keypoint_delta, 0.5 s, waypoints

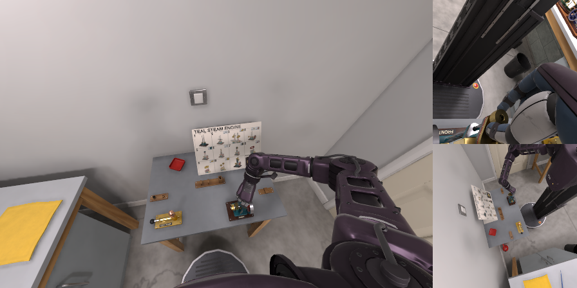R 127 635 230, -1 100 0, -43 0 -90, 6, tips 14 26 104, 14 53 105, 5 37 60, -8 34 53, -18 33 48. Base. Camera 829, 0 75 66, 100 0 0

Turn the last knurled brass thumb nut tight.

R498500500508501487497501512t500514495i501489496m500501495r500500496l500500496 B500500500
